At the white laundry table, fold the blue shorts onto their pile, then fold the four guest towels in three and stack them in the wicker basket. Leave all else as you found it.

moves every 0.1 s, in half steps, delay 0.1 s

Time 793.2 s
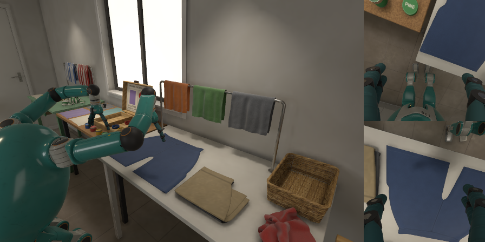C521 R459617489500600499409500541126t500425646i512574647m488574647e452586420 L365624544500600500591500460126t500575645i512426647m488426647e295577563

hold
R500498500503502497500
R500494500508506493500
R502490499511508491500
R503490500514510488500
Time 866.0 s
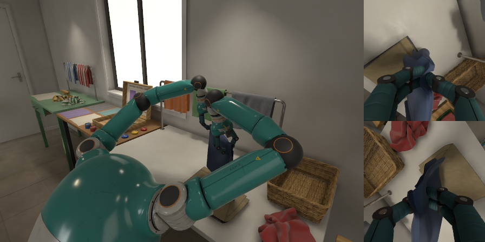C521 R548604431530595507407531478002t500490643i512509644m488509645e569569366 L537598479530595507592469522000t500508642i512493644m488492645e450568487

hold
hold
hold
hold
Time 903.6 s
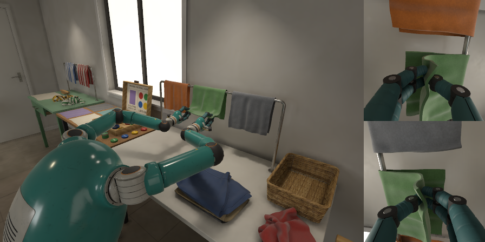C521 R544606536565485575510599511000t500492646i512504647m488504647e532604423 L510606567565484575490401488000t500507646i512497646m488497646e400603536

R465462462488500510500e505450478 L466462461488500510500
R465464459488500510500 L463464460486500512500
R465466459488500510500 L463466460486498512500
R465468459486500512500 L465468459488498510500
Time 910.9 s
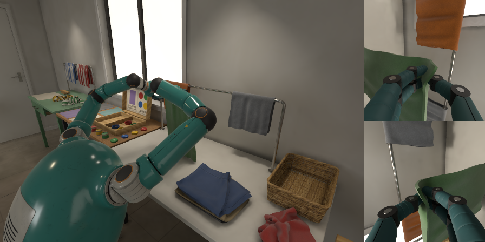C521 R506575511557549566468587463000t500493646i512504646m488504647e521566417 L471574543557549566532413537000t500507646i512498646m488497646e375573533

R479540473491500508500 L478540474490500506500
R478540471491500508500 L477540473488500508500
R478538471491500508500 L474540472491500508500
R477538470491500508500 L472538471491500508500
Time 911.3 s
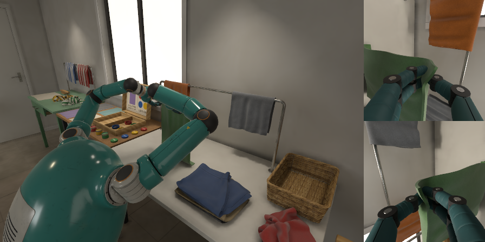C521 R502584505555555563464583458000t500493646i512504646m488504647e522567417 L466583537555556562536417542000t500507646i512498646m488497646e372574533

R473538468491500508500 L473538468491500508500
R473536468491500508500 L473536468491498508500
R474536467491500508500 L471536467491498508500
R473534465492500507500 L470536465491500508500
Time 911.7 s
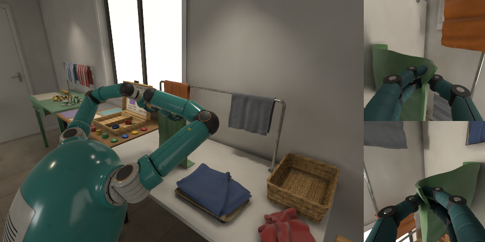C521 R496592498551562559460578453000t500492646i512504646m488504647e523569417 L460591530552562559540422547000t500507646i512498646m488497646e369575534

R470532465492502507500 L470534465492500507500
R469532464492502507500e496492498 L467532465492500507500
R470532465492500507500e492478488 L467532465492500507500
R473528468492500507500e492478488 L471528467492500507500
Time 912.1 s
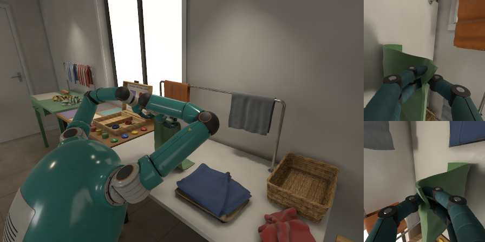C521 R489600490548568555456574449000t500492646i512504646m488504647e523569417 L453599523548568556544426551000t500507646i512498646m488497646e367576534

R483518480 L483518480
L495506494
hold
R500500500
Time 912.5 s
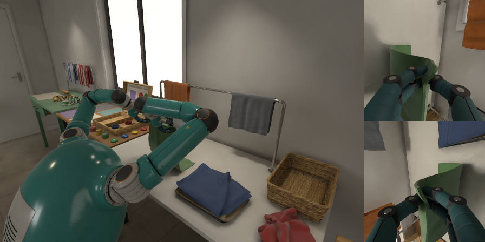C521 R485604486547571553454571447000t500492646i512504646m488504647e522566416 L449603518546571553546429554000t500507646i512498646m488497646e366576534

L500500500
hold
hold
hold
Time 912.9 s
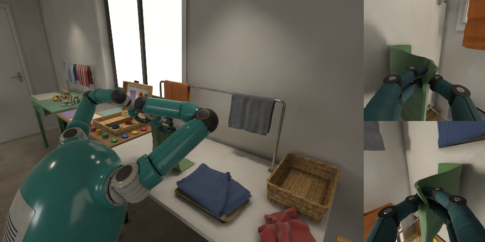C521 R485604486547571553454571447000t500492646i512504646m488504647e522566416 L449603518546571553546429554000t500507646i512498646m488497646e366576534

hold
hold
hold
hold
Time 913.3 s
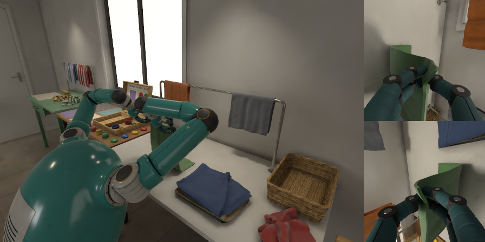C521 R485604486547571553454571447000t500492646i512504646m488504647e522566416 L449603518546571553546429554000t500507646i512498646m488497646e366576534

hold
hold
hold
hold
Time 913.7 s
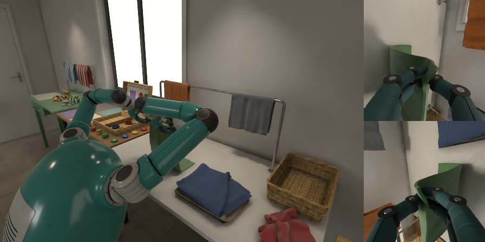C521 R485604486547571553454571447000t500492646i512504646m488504647e522566416 L449603518546571553546429554000t500507646i512498646m488497646e366576534

hold
hold
hold
hold
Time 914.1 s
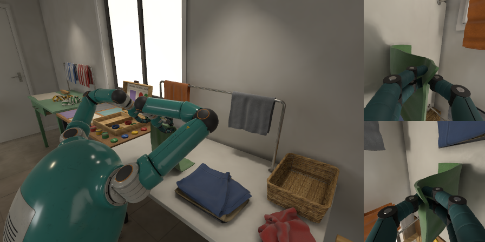C521 R485604486547571553454571447000t500492646i512504646m488504647e522566416 L449603518546571553546429554000t500507646i512498646m488497646e366576534

hold
hold
hold
hold
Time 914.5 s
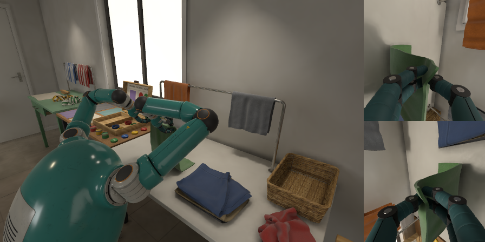C521 R485604486547571553454571447000t500492646i512504646m488504647e522566416 L449603518546571553546429554000t500507646i512498646m488497646e366576534

hold
hold
hold
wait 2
R511502509 L509504511
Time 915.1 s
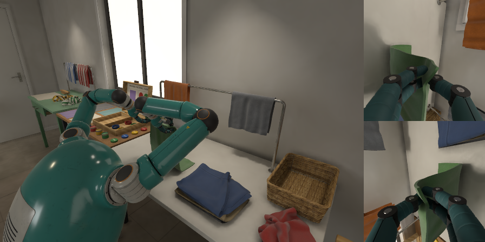C521 R485604486547571553454571447000t500492646i512504646m488504647e522566416 L449603518546571553546429554000t500507646i512498646m488497646e366576534

R521506521 L521508521
R525512526498500501500 L528510526498500501500
R526512528 L526512528e511504501
R526514528498498501500 L526514528500500503500
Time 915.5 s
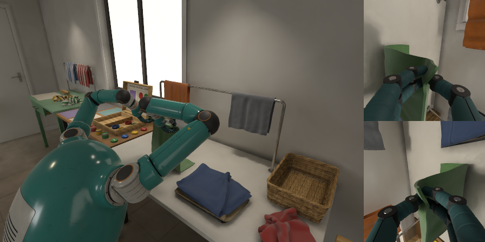C521 R490605491546571553453570446000t500492646i512504646m488504647e523568416 L454605522546571553547430554000t500507646i512498646m488497646e368577535

R525516529 L526516528
R525520529498500501500 L525520529498500501500
R525522529 L523522530
R523526527500500503500 L523526527498500501500
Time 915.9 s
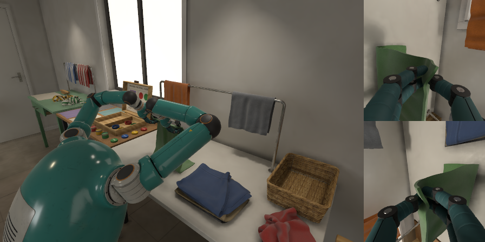C521 R495609497545573552453569445000t500493646i512504646m488504647e525572417 L460609529545573552548431555000t500507646i512498646m488497646e371579535

R523532527 L523532527
R525536526498500501500 L523536527498500501500
R522536526 L522538529
R522536526498500501500 L521538527498500501500
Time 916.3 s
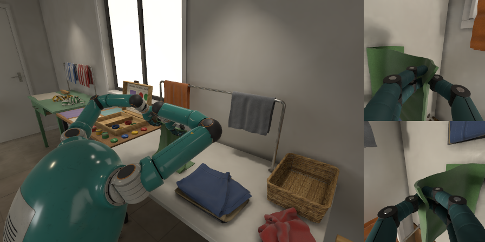C521 R500617503544574551452568444000t500493646i512504646m488504647e527577419 L465616535544574551548432555000t500507646i512498646m488497646e373583537

R522538526 L521538527
R524536524498500501500 L522536526498500501500
R522534523 L522536526
R522534523498500501500 L519534526498500501500
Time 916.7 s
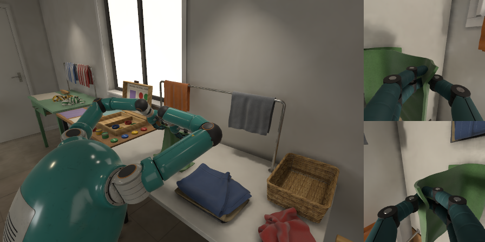C521 R505625509544575550451566443000t500493646i512504646m488504647e528582421 L470624540543575550549434556000t500507646i512498646m488497646e376588538

R521534524e501514507 L521534524
R521532524498500501500 L520532523498500501500e510510502
R520530523 L518532524
R518530521498500501500 L517528523498500501500
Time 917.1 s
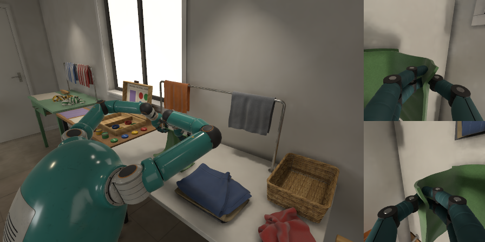C521 R510632514543576549451565443000t500493646i512504646m488504647e528586423 L474631546543576549550435557000t500507646i512498646m488498646e379592539

R520530520 L517530520
R518526518 L517528520
R513522515500500503500 L513524518
R508514509 L508514509
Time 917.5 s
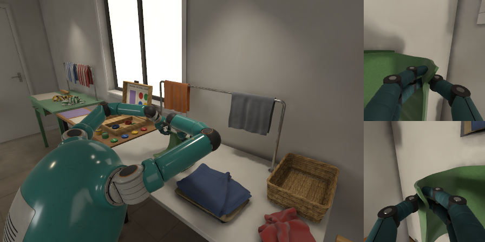C521 R514638518542576549450564442000t500493646i512504646m488504647e528590425 L478638550542577549550436558000t500507646i512498646m488498646e382595539

R504504502500500500500
hold
R499500498 L497500500498500501500
L498500501
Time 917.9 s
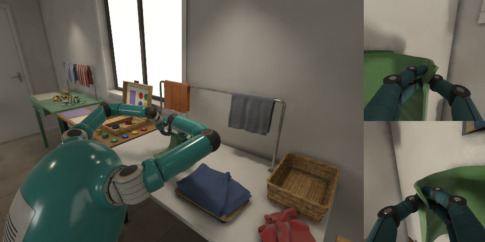C521 R514639519542577549450564442000t500493646i512504646m488504647e528591426 L479639551542576549550436558000t500507646i512498646m488498646e382596539

R500500500
hold
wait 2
R492506491 L492506491502500499500
R484512482502500499500 L484512482
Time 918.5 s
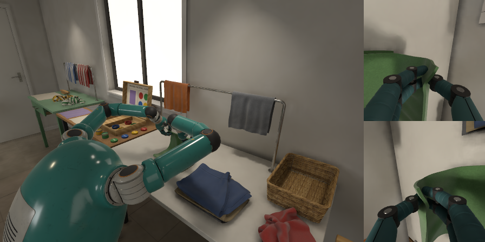C521 R514639519542577549450564442000t500493646i512504646m488504647e528591426 L479639551542577548551436558000t500507646i512498646m488498646e382596539

R480516477503500497500 L480516477503500497500
R479520476 L479518476
R479522476502500499500 L479522476503500497500
R479524476503500497500 L479524476
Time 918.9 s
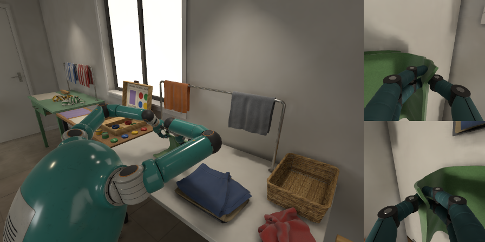C521 R510643514543575550451566443000t500493646i512504646m488504647e529592425 L475642546543575550550434557000t500507646i512498646m488498646e379597540

R479526476 L479528476502500499500
R479530476502500499500 L479530476502500499500
R480532477 L480532477502500499500
R480534477502500499500 L480532477503500497500
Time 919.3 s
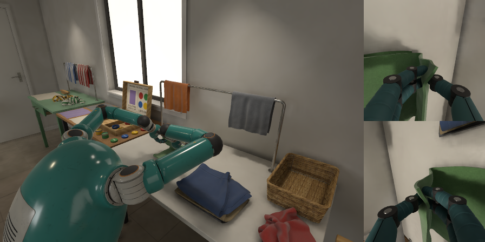C521 R506648509544574551452568444000t500493646i512504646m488504647e530595424 L470648541544574551548432555000t500507646i512498646m488498646e377600541

R480534477502500499500 L480534477
R480534477502500499500 L480534477502500499500
R482532479502500499500 L480532480
R482530479502500499500e497508505 L482530479502500499500
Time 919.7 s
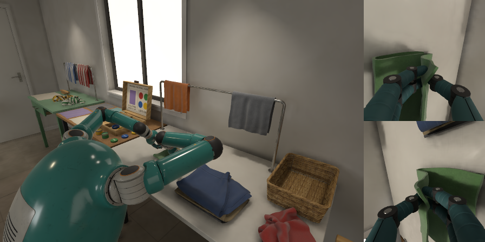C521 R501656504545573552453569445000t500493646i512504646m488504647e530599425 L466655536546572552547431554000t500507646i512498646m488498646e375603541

R482528479502502499500e497510508 L482528479
R482526479502500499500 L483528480502500499500
R483526480 L482528482
R487516485502500499500 L487516485502500499500
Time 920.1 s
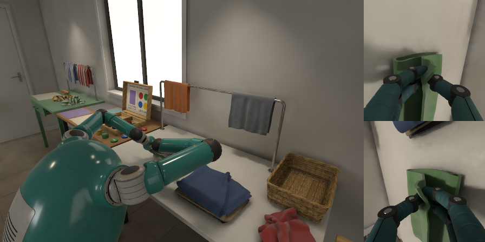C521 R497663499546571553453570446000t500493646i512504646m488504647e530602426 L462662531546571553547430554000t500507646i512498646m488498646e374607541

R492514491 L491512489
L497504497
R500500500
hold
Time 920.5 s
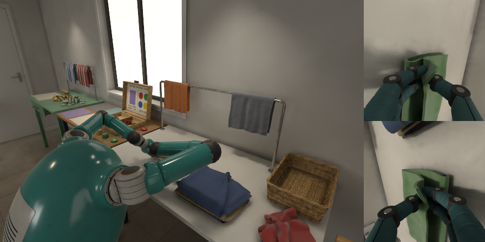C521 R495665497546571553454571446000t500493646i512504646m488504647e529604427 L460664529547571553546429553000t500507646i512498646m488498646e374609541

Rt500532479i500476486m500473484 Lt500468478
Rt500523485i500484490m500482489 Lt500477485i500516490m500516490
Rt500505495i500500497m500499496 Lt500496495i500499497m500499497
Rt500491499i500512500m500511499 Lt500509499i500487500m500487500
Rt500489501i500513501m500513500 Lt500512500i500485501m500485501
Rt500488501i500513501m500513500 Lt500512501i500485501m500485501
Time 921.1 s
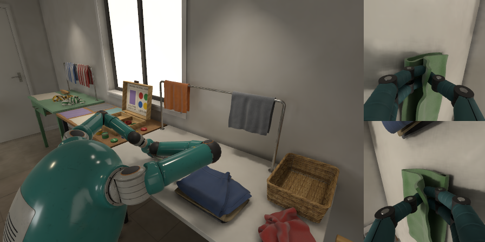C521 R495665497546571553454571446002t500490644i512509645m488509646e529604427 L460664529546571553546429553002t500510644i512492645m488492645e374609541

Rt500494501i500507501m500507501 Lt500507501i500492501m500493501
Ri500502500m500502500 Lt500501501i500498501m500498501
R499500498t500501500 L499500498i500501500m500501500
R495500494498500501500i500499500m500499500 L495500494498500501500e500492500
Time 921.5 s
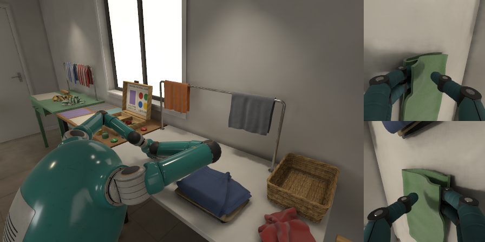C521 R495665497546571553454571446020t500481645i512518647m488518647e529604427 L460664529546571553546429553021t500519646i512482647m488481647e374609541

R490500488497500503500t500499500i500501500m500501500 L490500488497500503500t500501500i500500499e502490499
R486498483495500504500t500499500i500501500m500501500 L486498483495500504500i500499500
R483498483495500504500t500496500i500504500m500504500 L484498482495500504500t500504499i500496500m500496500
R483496483495502504500 L483498480494500505500t500504500
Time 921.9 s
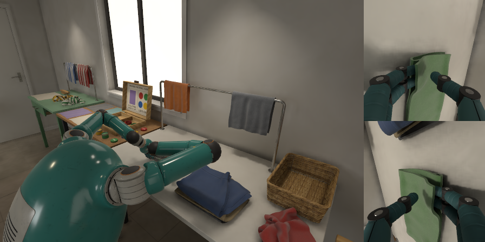C521 R493665494545573552452568445020t500481645i512518647m488519647e529603427 L457664526545573552548431555020t500519646i512482646m488482646e374607541

R482496479494502505500t500496500i500504500m500504500 L482496479492498507500t500504500i500496500m500495500
R479494476492500507500t500496500i500504500m500503500 L479494479492498507500t500504500i500496500m500496500
R479490476491500508500t500496500i500504500m500504500 L478490477492500507500t500504500i500495500m500496500
R484488482492502509500t500496500i500504500m500504500 L478488484491500508500t500504500m500496500
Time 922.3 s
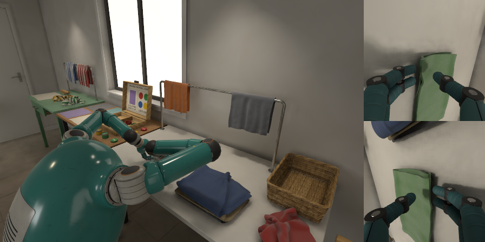C521 R489664489542577548449563442029t500476645i512523647m488523647e529602427 L453663521541577548550437559030t500524645i512478646m488477646e373606541

R489488491494506511500t500496500i500504500m500504500 L484488493491500508500t500504500i500496500m500496500
R496486498495514515500t500495500i500505500m500505500 L486484502494500505500i500497500
R500482503496522517500 L485480507495500504500t500504500i500496500m500496500
R501480507497524518500t500494500i500506500m500506500 L482478513495500504500
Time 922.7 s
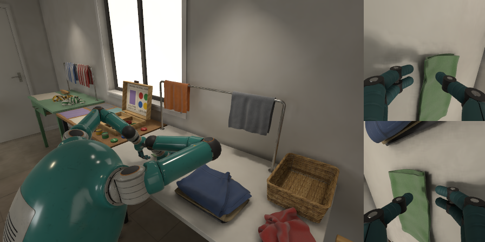C521 R487661487537583541439555443039t500471645i512528647m488527647e529601427 L449660520538582544553442562038t500528645i512473646m488473646e370602541

R501478510497524518500t500497500i500504500m500504500 L477474517495500504500t500504500i500496500m500496500
R502478511497526518500t500493500i500507500m500507500 L474470519495500504500m500497500
R500476513497526518500t500497500i500504500m500504500 L473468521495500504500t500504500i500496500m500496500
R502476514497524518500t500492500i500508500m500508500 L471468525495500504500
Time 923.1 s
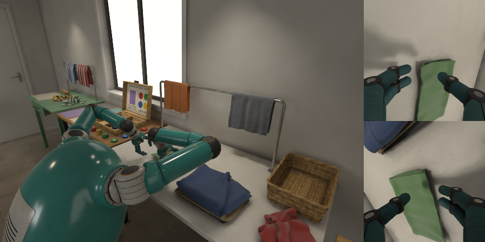C521 R487656489532589532422544456050t500465645i512533647m488533647e529599427 L444654524535584541555446564046t500532645i512469646m488469646e362597540

R503478516497524518500t500497500i500504500m500504500 L470468526495500504500t500504500i500496500m500496500
R502480517497526518500t500492500i500508500m500508500 L470468526495500504500
R502482517497526518500t500497500i500503500m500503500 L471470525495500504500t500504500i500496500m500496500
R503484519497524518500t500491500i500508500m500508500 L471472525495500504500
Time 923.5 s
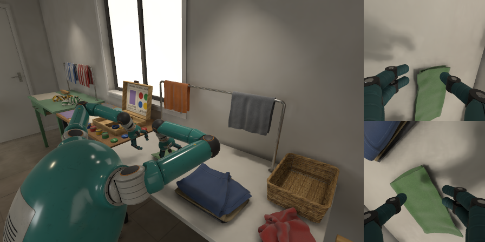C521 R487651493525594525410532471063t500459646i512540647m488540647e528598428 L437647529533586538557450565053t500536645i512466646m488466646e351593536

R503490519497524518500t500496500i500503500m500503500e495498507 L473472523495500504500t500504500i500496500m500496500
R501496520497526515500t500492500i500508500m500508500e494496508 L474476522497500503500
R501498520498528513500t500497500i500504500m500504500 L476478521497500503500t500503500i500496500m500496500
R501500520498530510500t500494500i500507500m500507500 L479480521
